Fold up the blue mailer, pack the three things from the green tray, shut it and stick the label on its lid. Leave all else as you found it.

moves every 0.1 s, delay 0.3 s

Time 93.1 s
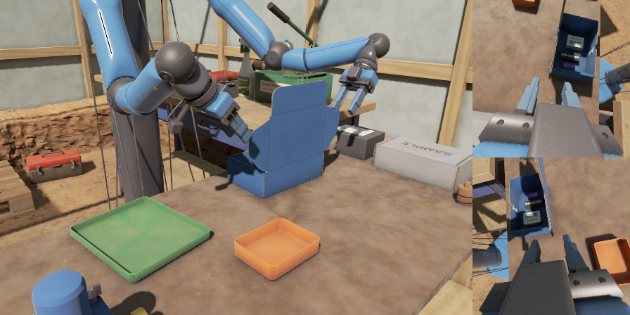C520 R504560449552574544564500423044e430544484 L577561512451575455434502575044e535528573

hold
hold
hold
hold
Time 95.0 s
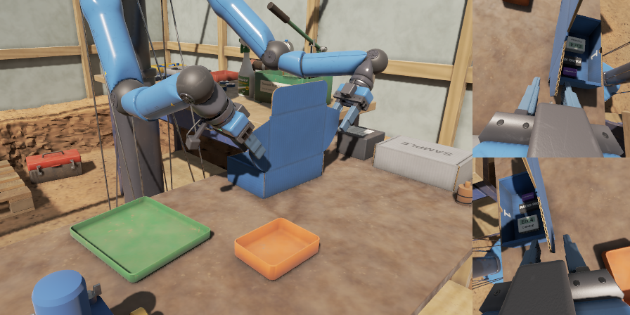C520 R511571456552574542560502420044e430546490 L571571504447574459437497578034e533527568

hold
R499500500500502500500 L499500501500498500500
R497500502499510500500 L495500503500489499500
R494500505499520499500 L490500505499478498500
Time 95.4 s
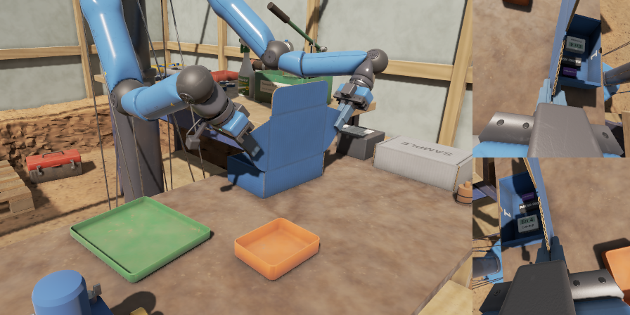C520 R511571456552574542560502420006e430546490 L571571504447574459437497578006e533527568

R492500509498528498500 L485500507498470498500
R491501511497531497500 L482501507497466498500
R493502513496534496500 L479502505496463498500
R495503514496539495500 L476503504495459498500
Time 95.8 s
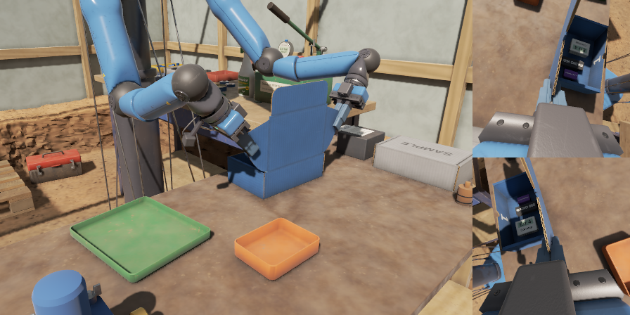C520 R510571457558575533548502412006e426549496 L569571505455574450425499566006e526535573

R497503514497539494500 L476503502494459498500
R499504513497535493500 L477504499493462499500
R501505512497532493500 L479504497492465499500
R502505510497530492500 L481504496491469499500
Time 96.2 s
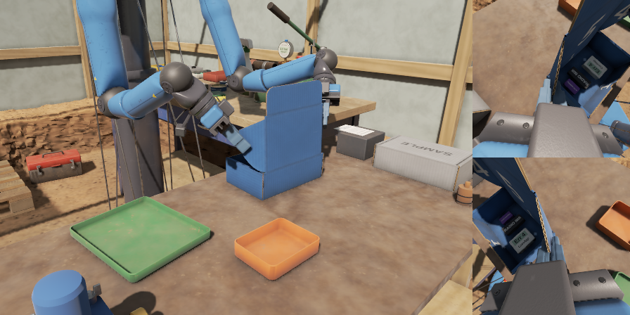C520 R507572461569572501505496400006e410555516 L563572507487572432403504523006e499551587

R503505509497527491500 L483505495491471499500
R503505508498525491500 L484505495490473499500
R503505506497522490500 L485505495489476499500
R502506505496519490500 L487506495488480498500
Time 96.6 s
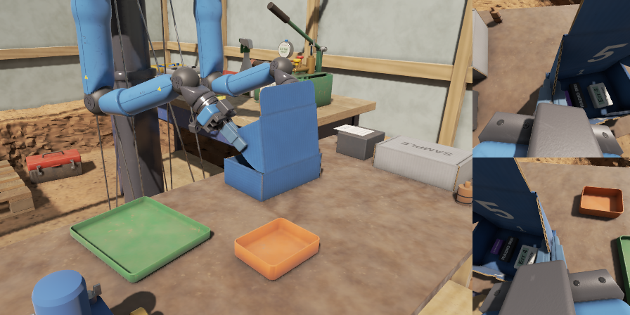C520 R506573467566564461453495412006e397554523 L553573507530564429406506466006e476555601

R498508504493512488500 L488508497486487494500
R495510502489505487500 L489510500485493490500
R494510502488501488500 L492510502487498489500
R496509502490499491500 L495508502490501490500
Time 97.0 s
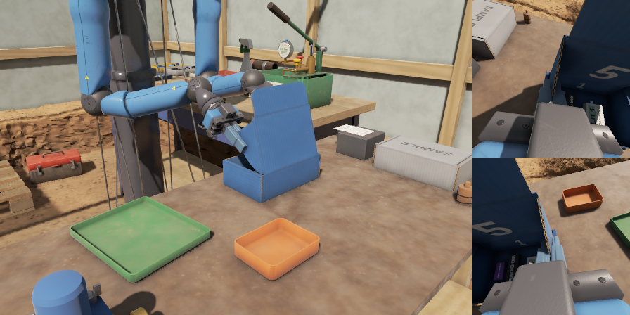C520 R507575470555551434423501437006e396554521 L547575505560551439430498429006e471554610

R497508502491499493500 L497507503492501491500
R497508502491499493516 L498507503492501492500
R498506502493499495500 L498505501494501494500
L498502500
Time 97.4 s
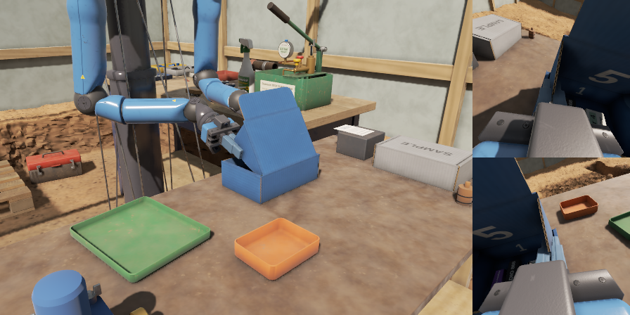C520 R505579471560529425421505439006e391554521 L543579506570529435433495426006e469553616

R500500501
hold
hold
R499499501
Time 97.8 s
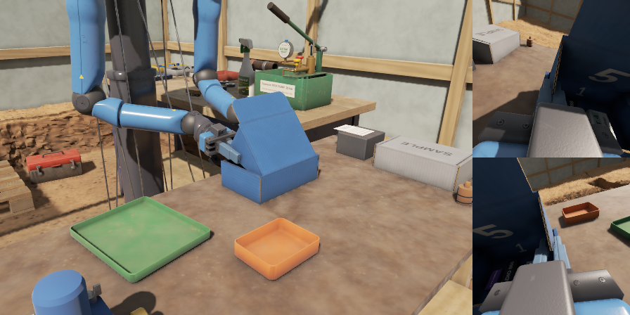C520 R504582472562518424422505437020e390554520 L543582506571518432432494427006e469553617

R494498507
R488496515
R484495521
R479494522
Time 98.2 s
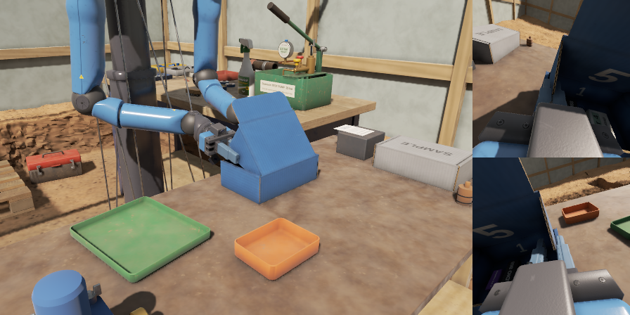C520 R504582472562518424422505437022e390554520 L542582506571518432431494427006e468553617

R467493516499497505500
R458492508497493510500
R467491499497492511500
R483491491497493511500
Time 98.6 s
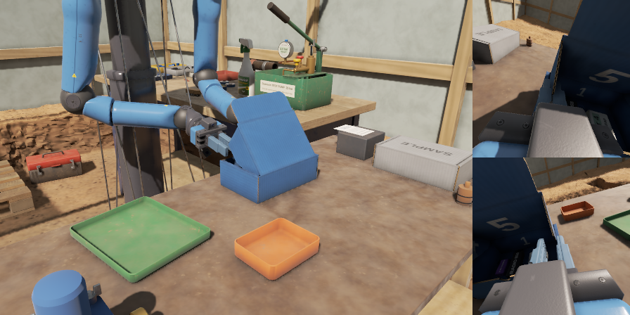C520 R496579481563518424423504437022e383552518 L542582506571518432431495428006e468553617

R497490486497493511500
R504488483497492512500 L501500500
R506487481497492513500
R505487481497492513500
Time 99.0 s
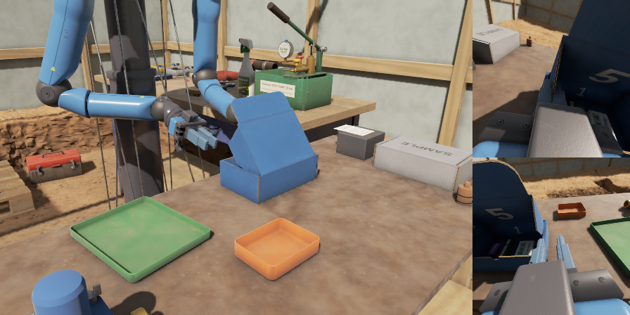C520 R484576479567526431431488429022e366546518 L542582506571518432432495427006e468553617

R505486481496491513500
R507484482496490513500
R509481484496490514500
R510480485496490515500
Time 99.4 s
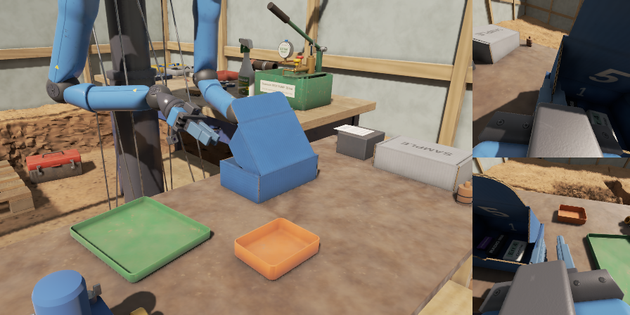C520 R486570471569536438444473422022e368546529 L542582506571518432431495428006e468553617

R509481485496490515500
R510479485496489516540
R514470483495486521540
R517461480494482526540
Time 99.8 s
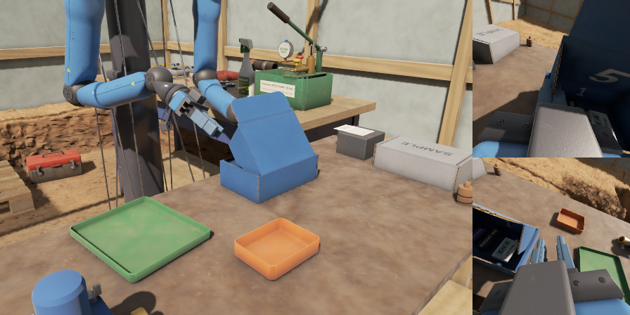C520 R489563465570546445460460417022e378550533 L542582506571518432431495427006e468553617

R518463487494483525540
R518474498495487520539
R524484516495486522500
R532490534493481528500
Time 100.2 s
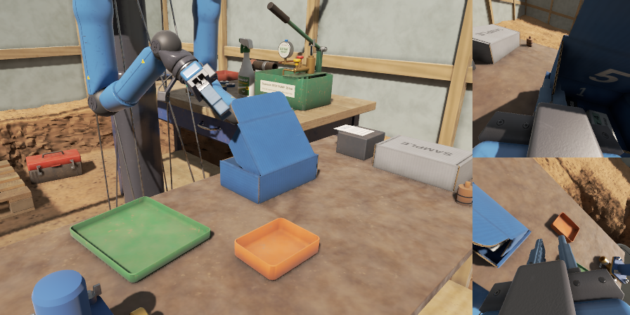C520 R496547456562564456498445417034e401555522 L542582506571518432431495427006e468553617

R538493547492481527500
R541494552492484521500
R538497548495489513500
R533500540499495506500
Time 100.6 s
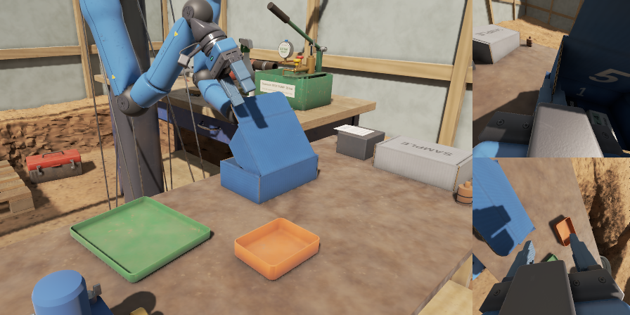C520 R508541466546580462539443427066e427552510 L542582506571518432432495427006e469553617

R526503529501499503500
R519505520501500502500
R512504511501501501500
hold
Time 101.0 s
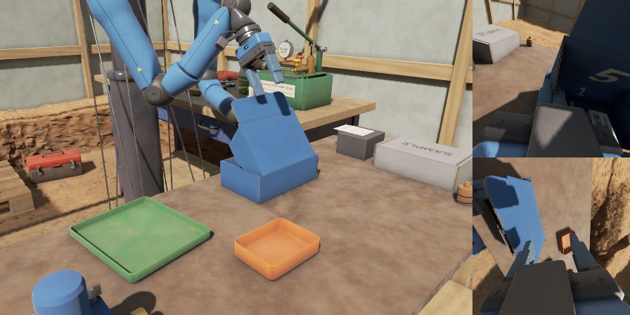C520 R524540486536585462558448437066e444546514 L542582506571518432431495428006e468553617

hold
hold
hold
hold
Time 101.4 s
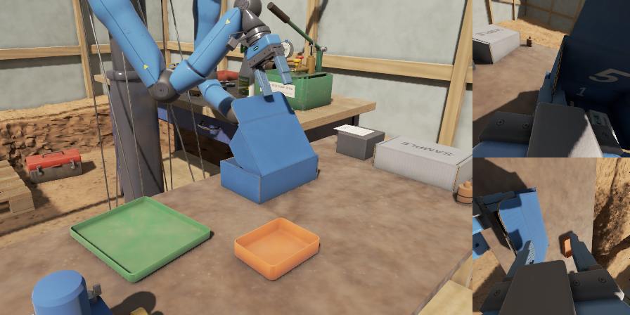C520 R528541490534586463558449436066e448544517 L542582506571518432431494427006e468553617

R500501499
hold
hold
R499500500
R496505505
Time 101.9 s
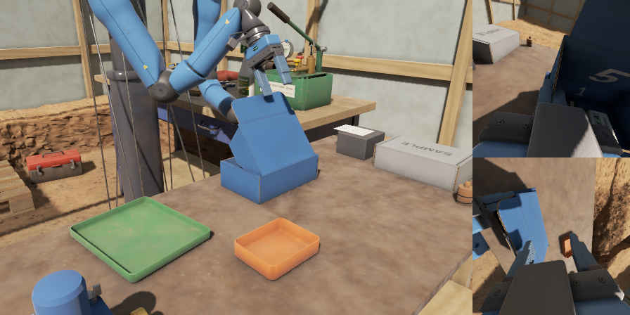C520 R528541490534586463558449436066e448544516 L542582506571518432431494427006e468553617

R492510511501500501500
R490513513
R489516513502500502500
R489521512503500503500 L500500500500500500500
